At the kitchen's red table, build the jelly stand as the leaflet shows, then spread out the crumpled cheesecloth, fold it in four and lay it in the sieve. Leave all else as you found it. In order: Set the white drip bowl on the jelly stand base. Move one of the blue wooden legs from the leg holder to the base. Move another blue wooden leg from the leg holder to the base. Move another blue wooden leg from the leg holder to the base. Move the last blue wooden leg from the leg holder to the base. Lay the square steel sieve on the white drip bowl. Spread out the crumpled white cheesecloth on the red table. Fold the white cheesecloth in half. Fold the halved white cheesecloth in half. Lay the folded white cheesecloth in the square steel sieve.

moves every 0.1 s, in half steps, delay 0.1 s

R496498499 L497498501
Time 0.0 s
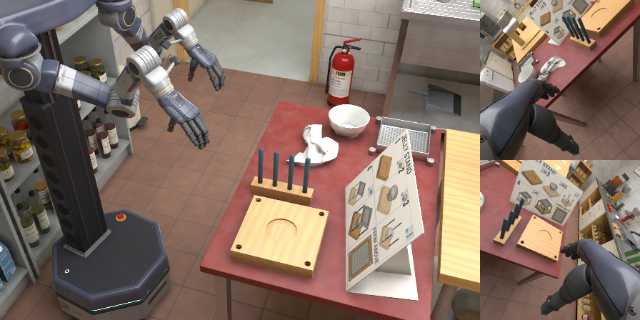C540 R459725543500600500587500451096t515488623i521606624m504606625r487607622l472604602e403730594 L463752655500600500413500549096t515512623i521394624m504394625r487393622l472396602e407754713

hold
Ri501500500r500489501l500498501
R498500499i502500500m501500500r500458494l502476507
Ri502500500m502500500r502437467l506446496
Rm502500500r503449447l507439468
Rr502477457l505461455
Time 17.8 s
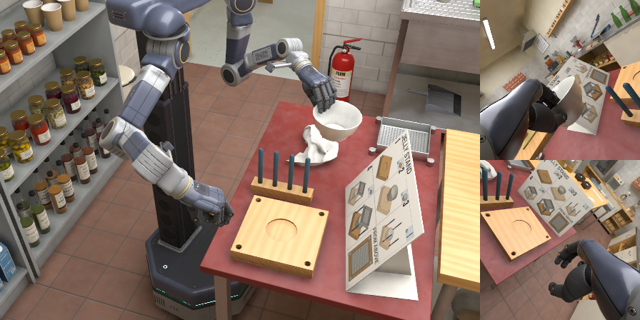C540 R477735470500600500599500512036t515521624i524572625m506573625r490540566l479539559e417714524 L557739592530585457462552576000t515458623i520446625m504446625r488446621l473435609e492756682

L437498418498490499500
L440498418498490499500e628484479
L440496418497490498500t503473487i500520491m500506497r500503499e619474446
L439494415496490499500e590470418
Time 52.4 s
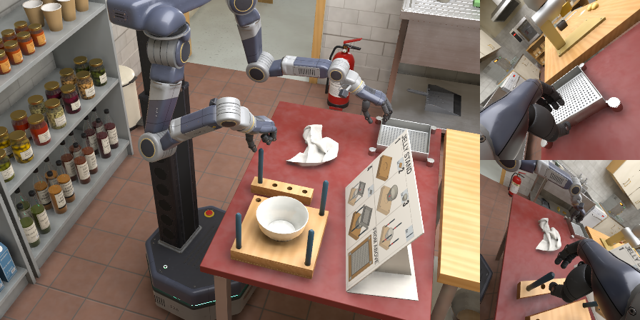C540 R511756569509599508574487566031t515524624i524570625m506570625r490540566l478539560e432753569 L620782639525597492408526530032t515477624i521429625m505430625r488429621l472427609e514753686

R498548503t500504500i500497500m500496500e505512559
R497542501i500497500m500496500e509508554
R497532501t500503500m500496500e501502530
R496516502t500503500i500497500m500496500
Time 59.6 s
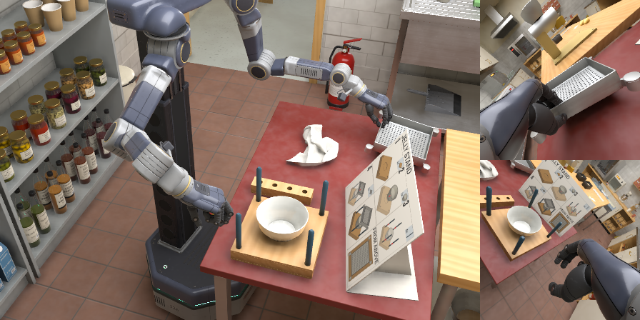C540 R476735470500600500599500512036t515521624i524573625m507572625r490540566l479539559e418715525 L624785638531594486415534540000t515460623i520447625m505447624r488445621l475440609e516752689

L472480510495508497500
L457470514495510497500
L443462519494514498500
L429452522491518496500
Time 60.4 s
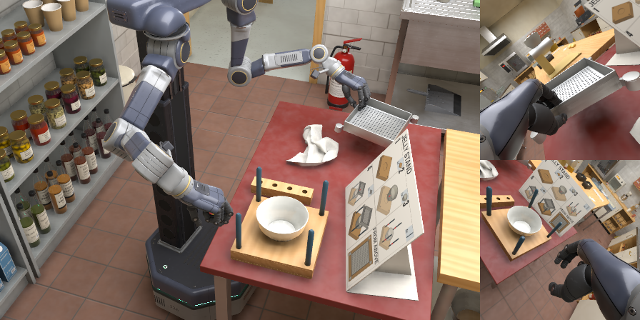C540 R476735470500600500599500512036t515521624i524573625m507572625r490540566l479539559e419715525 L597767644530591471428542556000t515460623i520447625m505447624r488446621l475440609e492756680

L417442490491532499500
L424444470491534499500l498500500
L431450453494536498500
L439456437496538499500
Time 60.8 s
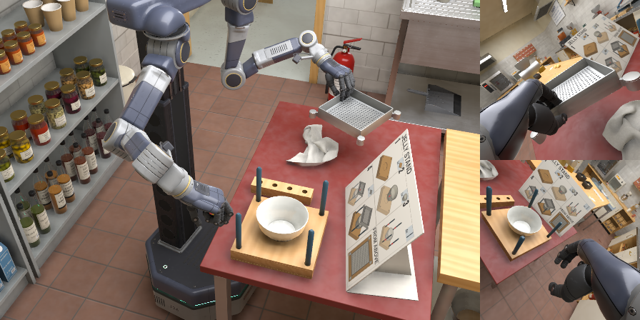C540 R476735470500600500599500512036t515521624i524573625m507572625r490540566l479539559e419715525 L581756637523589461445545570000t515460623i520447625m505447624r488446621l474440609e488756676

L450460425496538502500
L458466416496536502500
L460470412497534501500t505475488i499519491m500506497l500501500
L463474409496532499500e566492542
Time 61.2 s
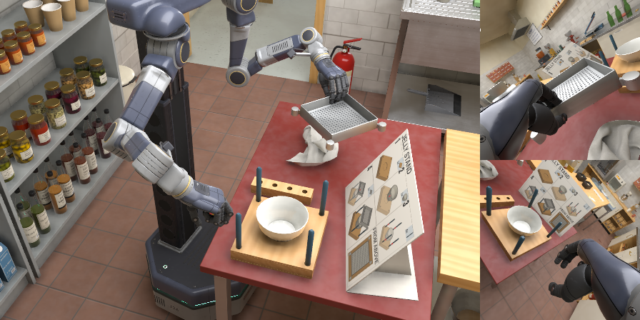C540 R476735470500600500599500512036t515521624i524573625m507572625r490540566l479539559e419715525 L571748618511589456465545582000t515460623i521447625m504447624r488446621l474440609e497756684

L464476408496532499500e577488540
L465480409497530501500e582482525
L465482406497528501500e585478507
L465486406496526499500e583476496
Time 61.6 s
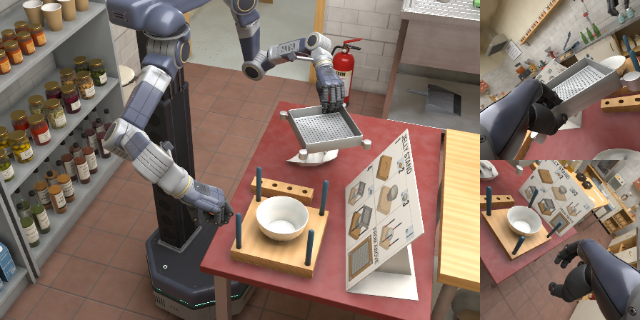C540 R476735470500600500599500512036t515521624i524573625m507572625r490540566l479539559e419715525 L564745600501589455483544588000t515461623i522448625m504447624r488446621l474440609e511753690

L466490404496524499500
L469492404496522499500
L469494404494520501500
L469496404494520501500
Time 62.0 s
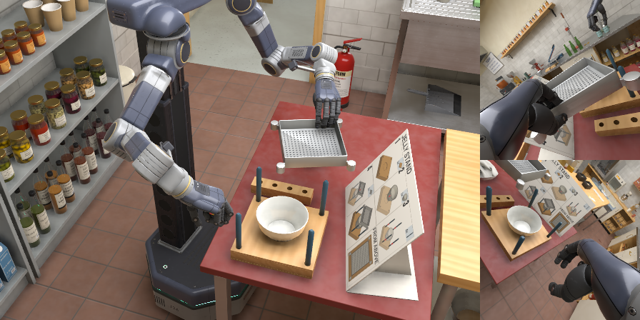C540 R476735470500600500599500512036t515521624i524573625m507572625r490540566l479539559e419715525 L555744575492589456501545590000t515461623i522447625m504447624r488446621l474440609e533745684

L469496404496520499500
L469494404496518499500
L471494405497518501500
L472494406496520502500
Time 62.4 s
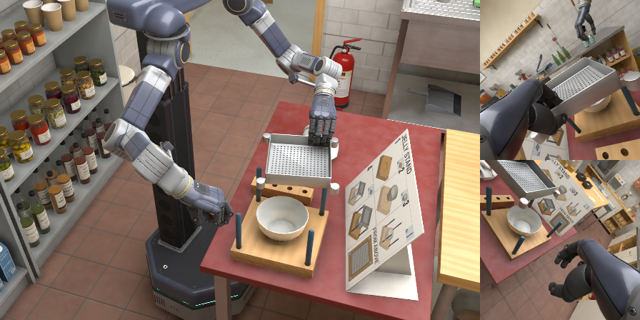C540 R476735470500600500599500512036t515521624i524573625m507572625r490540566l479539559e418715525 L548744554485590458516544588000t515461623i522447625m504447624r488446621l474440609e544737668

L472496410494518501500t504475489r500501500l500501499e520456417
L475502423496514499500
L482510442496512499500
L489516466r500502499l500499500
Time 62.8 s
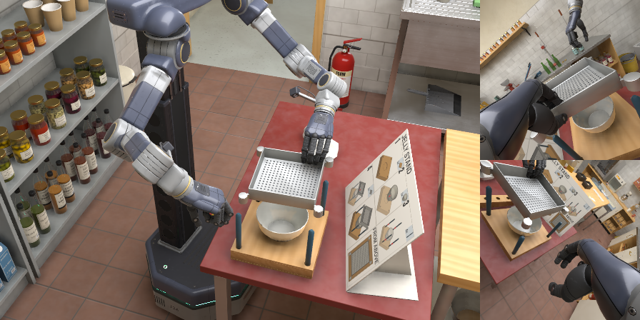C540 R476735470500600500599500512036t515521624i524573625m507572625r490540566l479539559e418715525 L542745536480589460527544586000t515461623i522447625m504447624r488446621l475441608e547728652

L496520488496502502500
L500512500
hold
hold
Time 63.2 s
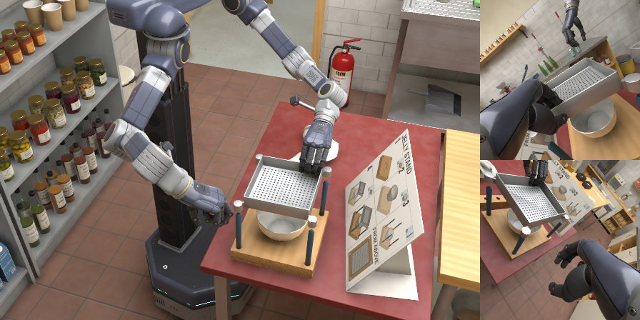C540 R476735470500600500599500512036t515521624i524573625m507572625r490540566l479539559e418715525 L542748534479589460528545585000t515461623i522448625m504447624r487446621l475440608e545729650

hold
L499498502498500503500
hold
L499502504498500503500
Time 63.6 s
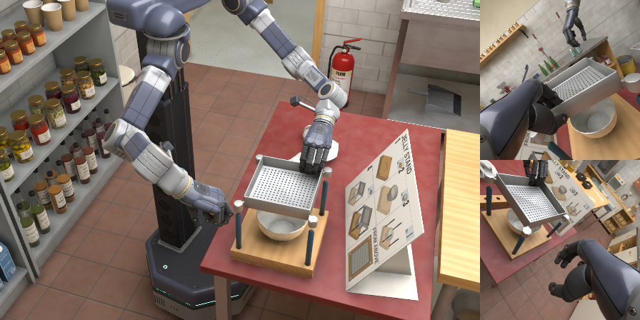C540 R476735470500600500599500512036t515521624i524573625m507572625r490540566l479539559e418715525 L542749533478589459527545585000t515461623i522448625m504447624r487446621l475440608e545729650

L498512506498500506500
L498520506
L499522504498500503500
L498520503
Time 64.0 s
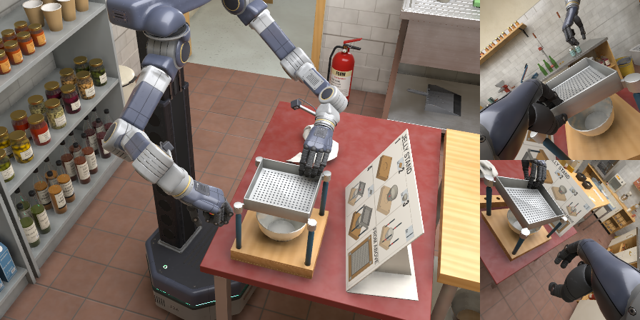C540 R476735470500600500599500512036t515521624i524573625m507572625r490540566l479539559e418715525 L542753534476588459526546585000t515461623i522448625m504447624r487446621l475440608e544731650

L498520503
L499518504
L499516504
L499512504
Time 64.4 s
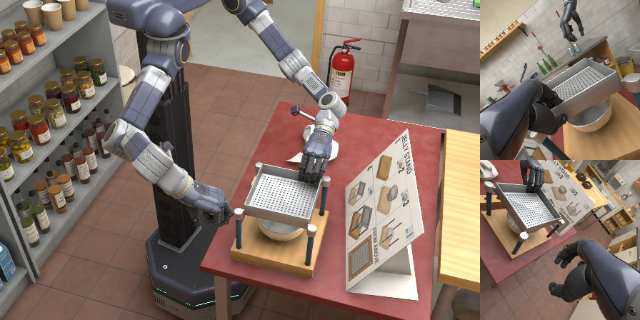C540 R476735470500600500599500512036t515521624i524573625m507572625r490540566l479539559e418715525 L542758534476588459526546585000t515461623i522448625m504447624r487446621l475440608e542732650

hold
hold
hold
L498498503
L498498503500500500500t503481492i498515493m500504498l499500500
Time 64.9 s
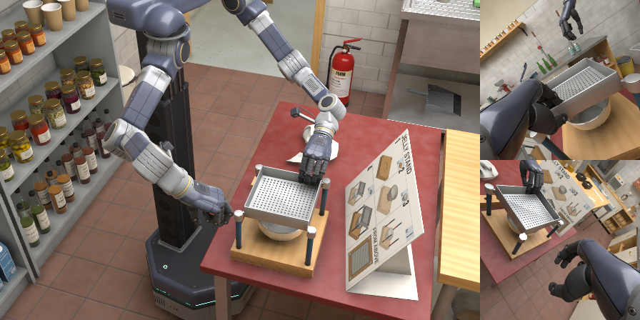C540 R476735470500600500599500512036t515521624i524573625m507572625r490540566l479539559e418715525 L542759534476588459526546585000t515461623i522448625m504447624r487446621l475440608e542732650

Lt501494498i499505498m500501499r500501500
L499496504499500502500t500501500i501499500m500499500r500499500l500499500
L500494507t500502500i501498500m500498500r500498500l500498500
L502490508t500503500i501497500m500497500r500496500l500496500
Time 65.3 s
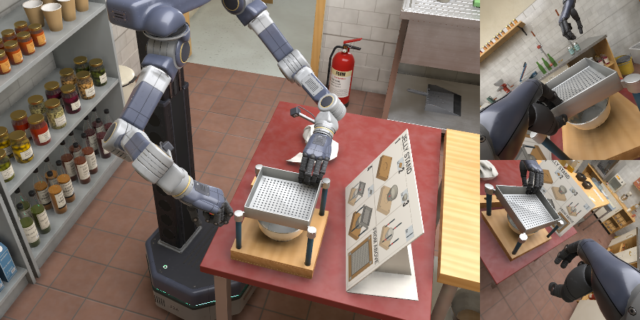C540 R476735470500600500599500512036t515521624i524573625m507572625r490540566l479539559e418715525 L542759534476588460526546585003t514463624i522445625m504446625r487445621l475439608e542732650

L500482510t501503500i500496500m500496500r500496500l500495500
L501470516t501512500i500487500m500488500r500488500l500488501
L502454526t501511501i500488500m500488501r500489500l499489501e519492518
L505446539t500508501r500491500l498494500
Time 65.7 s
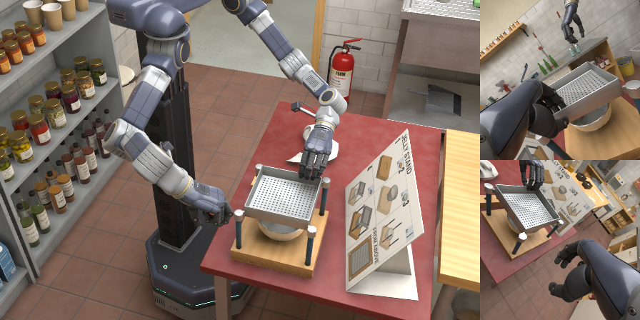C540 R476735470500600500599500512036t515521624i524573625m507572625r490540566l479539559e418715525 L542752537476588459526546585023t515472624i522435625m504435625r487434621l474428609e544732653

L507454561l499501500
L509468579t500501500i499499500m500498500l499502500
L508480581m500499500
L506490572
